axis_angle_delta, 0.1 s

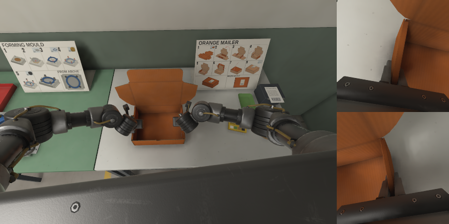R 476 -130 42, 48 -5 -88, -9 -100 1, 9. L 496 129 29, 46 -4 -89, -9 -100 0, 10. Base. Head -7 60. Camera 110 -9 791, 50 -6 -87, -12 -99 0

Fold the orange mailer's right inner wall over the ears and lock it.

right position: 0.1 -0.2 -2.1; rotation: -0.67 0.69 -0.29 1.4; gripper: 0.0
left position: 0.2 0.0 -0.7; rotation: -0.26 -0.91 -0.32 0.8; gripper: 0.9
base: 0.0 0.0 0.0
head: -0.1 -0.1
